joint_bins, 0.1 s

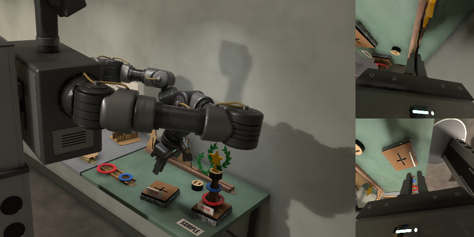R joints 84 41 -93 135 -68 -3 72, 351 -155 142, -11 34 -94, -94 -35 -2, 14. L joints 73 16 -80 76 -62 -4 65, 598 3 106, 10 -51 -85, 98 19 0, 4. Torso joints 635. Base. Camera -346 -1138 817, 57 73 -37, 80 -59 6

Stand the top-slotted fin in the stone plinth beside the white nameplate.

136 139 133 132 131 142 133 33 128 128 127 128 129 128 128 1 128 128 128 128
